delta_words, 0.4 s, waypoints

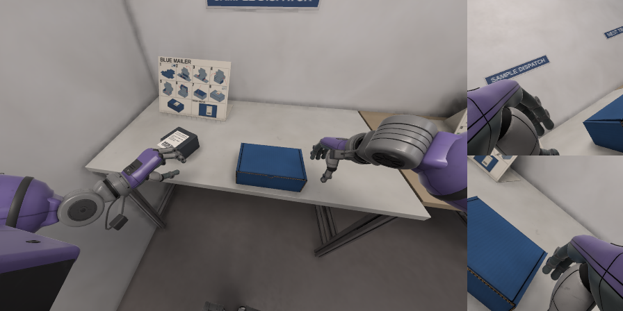R 259 368 297, -1 100 0, 5 0 100, 70, tips 15 4 125, 21 89 125, 4 89 125, -12 90 122. L -170 369 300, 50 69 52, -36 71 -60, 25, tips 15 -27 124, 24 -67 125, 6 -67 126, -10 -40 66. Base. Head 12 47. Camera 1382, 0 73 68, 100 0 0

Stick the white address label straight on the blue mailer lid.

R left 1 away 1 tipaway 0 open 1t500500500i500500500m500500500r500499500 L left 1 down 1 away 1 tipaway 0 open 1t499500500i500500500r500500500 B527556511
